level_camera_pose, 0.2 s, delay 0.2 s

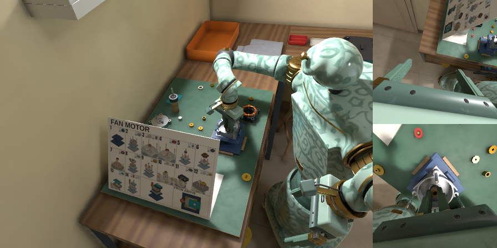R 90 792 737, 0 100 0, -63 0 78, 15. L 184 593 259, -47 86 19, 37 -1 93, 110. Base. Camera 1728, -8 72 69, 99 11 0
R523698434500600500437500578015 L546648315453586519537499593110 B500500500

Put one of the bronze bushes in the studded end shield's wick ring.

R523699434501600500437501578025
